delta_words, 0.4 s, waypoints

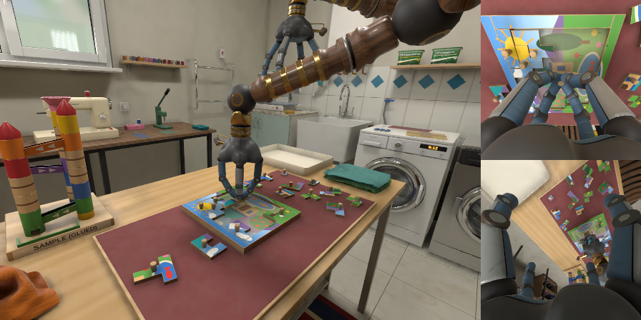R 184 -52 905, 0 100 0, -54 0 -84, 195, tips 0 -110 179, 109 0 179, 0 109 179, -109 0 179. L 5 315 662, 0 100 0, 2 0 100, 7, tips 0 13 178, 13 0 179, 0 -14 179, -14 0 178. Camera 388, 1 30 95, 100 -3 0

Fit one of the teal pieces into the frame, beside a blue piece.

R right 0 tipaway 0 L down 9 tipaway 0 close 7t500491495i486500492m501515491r513500493
